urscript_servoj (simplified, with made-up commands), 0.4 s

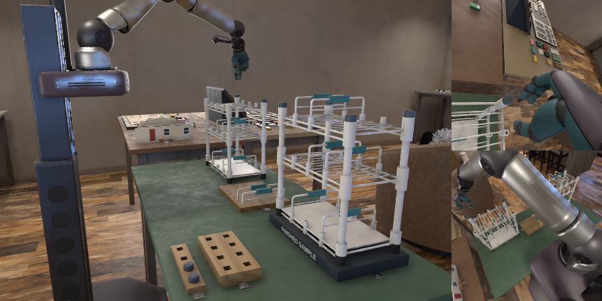R joints -24 57 -8 55 -137 -46 115, 685 323 438, 1 0 -100, 48 88 0, 36, tips 15 21 125, 24 72 126, 6 72 125, -10 40 65, -21 39 59. Torso joints 887. Base. Camera 83 -1282 481, 31 92 -23, 95 -32 -1
servoj([-0.4202, 0.9888, -0.1443, 0.9639, -2.3826, -0.7988, 2.0065])
rq_move(159)
set_thumb([0.015, 0.021, 0.125])
set_index([0.024, 0.072, 0.126])
set_middle([0.006, 0.072, 0.125])
set_ring([-0.010, 0.040, 0.065])
set_little([-0.021, 0.039, 0.059])
set_torso([0.887])
set_base([0.000, 0.000, 0.0000])

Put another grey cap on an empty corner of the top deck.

servoj([-0.2427, 0.8242, -0.0639, 1.3421, -2.3015, -0.6445, 1.7865])
rq_move(158)
set_thumb([0.015, 0.020, 0.125])
set_middle([0.007, 0.072, 0.125])
set_base([0.000, 0.000, 0.0001])
